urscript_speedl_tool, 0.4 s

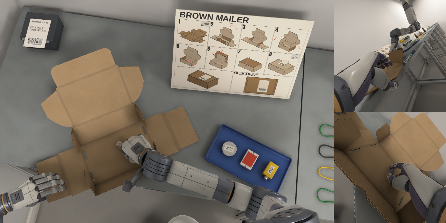R -127 1238 281, -4 100 3, -67 -5 74, 0, tips 32 78 94, 29 110 122, 5 40 64, -10 38 59, -22 37 55. L -370 1218 162, 69 67 29, -62 74 -26, 57, tips 15 -11 124, 21 -82 125, 4 -83 125, -12 -83 122, -27 -85 109. Camera 1245, -1 94 33, 100 1 0

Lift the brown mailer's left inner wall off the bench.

speedl(in_tool([0.000, 0.000, 0.000, 0.00, 0.00, 0.00]), a=5) # right
rq_move(255) # right
set_thumb([0.000, 0.000, 0.000]) # right
set_index([0.000, 0.000, 0.000]) # right
set_middle([0.000, 0.000, 0.000]) # right
set_ring([0.000, 0.000, 0.000]) # right
set_little([0.000, 0.000, 0.000]) # right
speedl(in_tool([-0.015, -0.123, -0.061, 0.00, 0.00, 0.00]), a=5) # left
rq_move(105) # left
set_thumb([0.000, 0.000, 0.000]) # left
set_index([0.000, 0.000, 0.000]) # left
set_middle([0.000, 0.000, 0.000]) # left
set_ring([0.000, 0.000, 0.000]) # left
set_little([0.000, 0.000, 0.000]) # left
